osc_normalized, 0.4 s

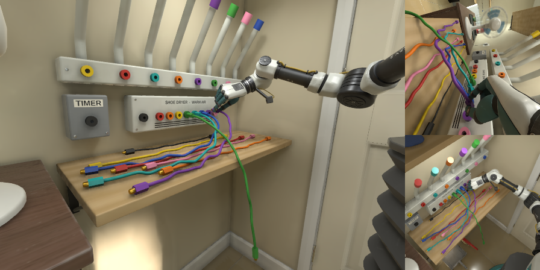R 580 -509 921, 69 -14 -71, 37 91 18, 5, tips 15 32 124, 18 59 126, 7 45 62, -10 43 56, -22 42 51. Base. Camera 328 265 979, 37 -91 -20, -92 -38 3

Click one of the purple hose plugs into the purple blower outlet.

[0.027, -0.046, -0.045, 0.009, 0.017, -0.015, 1.00, 0.000, 0.000, 0.000, 0.000, 0.000, 0.000, 0.000, 0.000, 0.000, 0.000, 0.000, 0.000, 0.000, 0.000, 0.000, 0.000, 0.000, 0.000]
